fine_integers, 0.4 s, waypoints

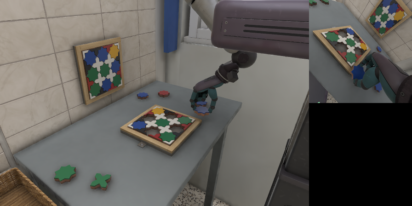R 249 -118 65, 0 0 -100, 96 29 0, 27, tips 15 17 124, 15 74 125, 6 44 66, -10 40 58, -22 41 53. Base. Camera -7 540 449, 52 -71 -47, -81 -59 -1
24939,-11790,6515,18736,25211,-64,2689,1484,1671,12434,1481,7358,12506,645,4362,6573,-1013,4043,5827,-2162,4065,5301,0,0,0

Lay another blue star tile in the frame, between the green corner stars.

28509,-1021,6001,17581,26002,-23,1207,1608,3153,12222,1652,5900,12225,645,4465,6269,-1000,4190,5573,-2169,4184,5042,-5,0,0
